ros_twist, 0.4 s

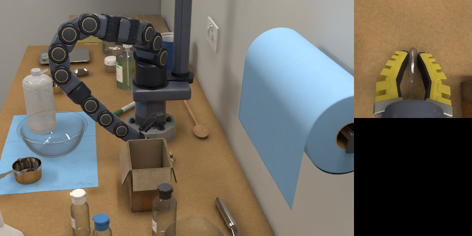R 175 32 16, 1 79 -61, 100 -1 0, 11. Camera 1265 -138 748, -87 15 -48, 16 99 3

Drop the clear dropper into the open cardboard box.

twist: {linear: {x: -0.012, y: -0.087, z: 0.119}, angular: {x: -0.17, y: -0.30, z: 0.59}}
gripper: {position: 0.010}
